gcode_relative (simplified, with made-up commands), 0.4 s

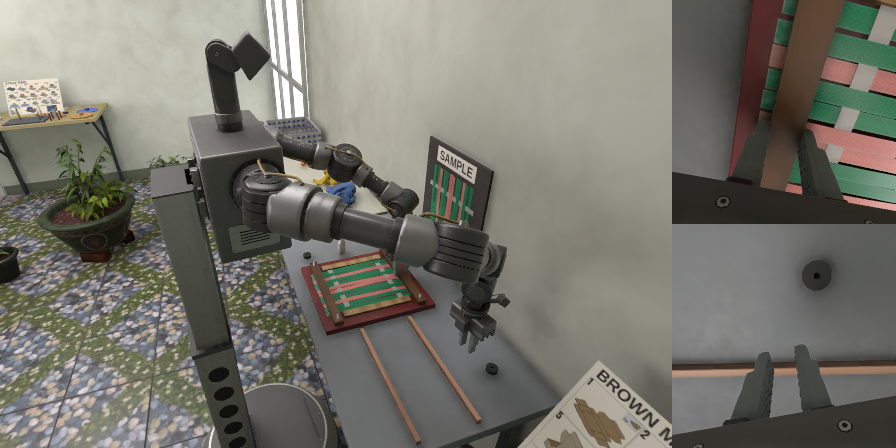R 523 -421 92, 0 0 -100, 12 -99 0, 21. L 563 -14 39, 0 0 -100, -100 9 0, 27. Base. Camera -61 -970 908, 32 80 -51, 92 -38 -3

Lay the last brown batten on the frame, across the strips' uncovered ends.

T2 G91 G1 X-0.3 Y0.0 Z0.1 A0.0 B0.0 C0.0 S42.1
